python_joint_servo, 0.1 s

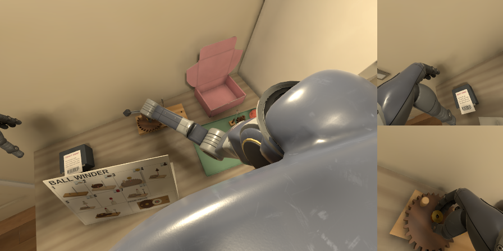R joints 0 25 -28 60 -10 -55 53, 575 -91 63, -3 14 -99, 94 -32 -7, 25, tips 15 26 124, 24 67 126, 6 64 126, -10 40 66, -21 39 60. L joints 53 53 -48 107 40 -99 18, 508 289 390, 0 0 -100, -100 0 0, 96, tips 15 12 123, 21 -106 124, 4 -106 125, -13 -107 122, -28 -104 102. Torso joints 734. Base. Head -33 62. Camera 88 -34 796, 39 -26 -88, -55 -84 0
right.servo_j([0.008, 0.442, -0.484, 1.041, -0.166, -0.961, 0.923])
right.gripper.move(0.025)
right.move_thumb(0.015, 0.026, 0.124)
right.move_index(0.024, 0.067, 0.126)
right.move_middle(0.006, 0.064, 0.126)
right.move_ring(-0.010, 0.040, 0.066)
right.move_little(-0.021, 0.039, 0.060)
left.servo_j([0.932, 0.933, -0.837, 1.861, 0.706, -1.720, 0.311])
left.gripper.move(0.096)
left.move_thumb(0.015, 0.012, 0.123)
left.move_index(0.021, -0.106, 0.124)
left.move_middle(0.004, -0.106, 0.125)
left.move_ring(-0.013, -0.107, 0.122)
left.move_little(-0.028, -0.104, 0.102)
torso.move(0.734)
base.move(0.000, 0.000, 0.000)
head.move(-0.577, 1.081)

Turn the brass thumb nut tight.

right.servo_j([-0.026, 0.448, -0.470, 1.028, -0.223, -1.001, 1.047])
right.gripper.move(0.007)
right.move_thumb(0.017, 0.045, 0.120)
right.move_index(0.023, 0.055, 0.123)
right.move_middle(0.005, 0.056, 0.122)
right.move_ring(-0.010, 0.040, 0.063)
right.move_little(-0.020, 0.039, 0.057)
